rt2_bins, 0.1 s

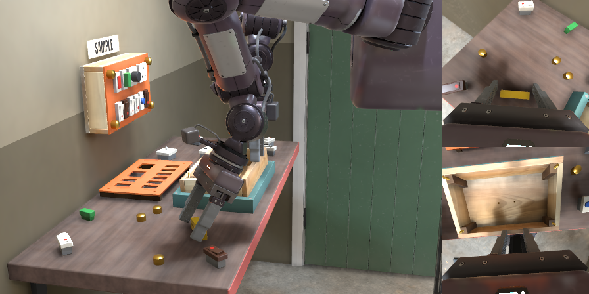R 332 -12 80, 0 0 -100, 0 -100 0, 33. L 399 246 21, 44 28 -85, 54 -84 0, 75. Base. Camera 98 1119 432, 26 -92 -28, -96 -26 -3

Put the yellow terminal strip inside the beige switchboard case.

0 128 128 127 128 128 128 179 128 128 129 124 135 128 81 128 128 128
